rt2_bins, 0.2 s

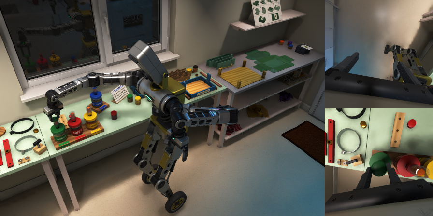R 611 -362 215, 8 -24 -97, -96 -28 -1, 41. L 221 413 335, 0 0 -100, 0 -100 0, 110. Base. Camera 815 1066 1307, -48 -62 -62, -80 60 1

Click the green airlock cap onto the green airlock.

0 128 128 121 128 128 128 182 128 128 128 128 128 128 0 128 128 128
